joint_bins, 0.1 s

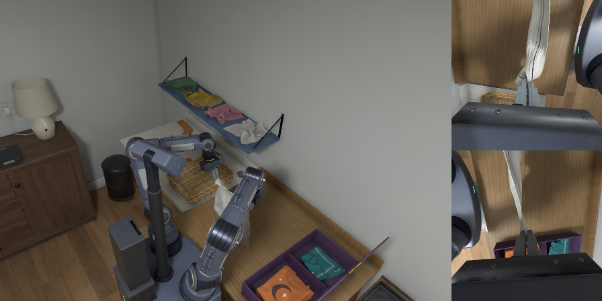R joints -71 5 -41 94 -11 79 -61, 378 -96 360, 17 15 -97, 98 1 17, 2. L joints -2 -3 19 100 -14 78 -67, 373 166 342, 17 -14 -97, -98 -2 -17, 2. Torso joints 469. Base. Camera -381 -840 1445, 50 63 -60, 80 -60 4

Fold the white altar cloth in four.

128 127 128 129 128 127 128 2 128 127 128 128 128 128 127 5 128 128 128 128
